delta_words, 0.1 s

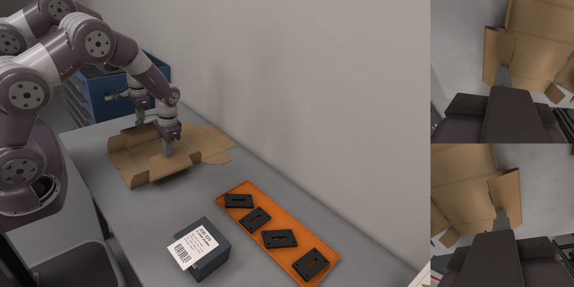R -117 564 703, -1 100 0, 59 0 -81, 0. L -255 563 891, 1 100 0, 60 0 -80, 0. Base. Camera 683, 6 59 81, 100 -9 0

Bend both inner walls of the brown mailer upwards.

R right 11 up 27 near 13 tipaway 0 open 1 L left 11 up 27 away 14 tipaway 0 B500500500
